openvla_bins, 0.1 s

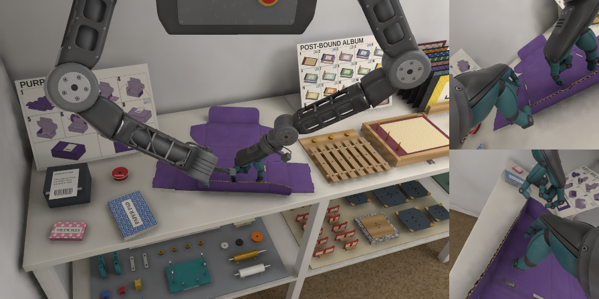R 70 96 1221, -2 75 66, -100 -3 0, 40, tips 18 9 125, 16 84 126, 6 44 74, -10 40 66. L -57 77 1175, -4 62 78, 3 79 -62, 33, tips 16 -14 107, 16 -81 106, 6 -44 72, -10 -41 62. Base. Camera 908, 3 -75 -66

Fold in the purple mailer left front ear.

129 117 141 127 126 127 123 127 127 128 127 131 128 128 128 128 128 128 128 127 125 129 122 139 139 73 128 128 128 128 128 128 128 128 128 128 128 128 128 128 128
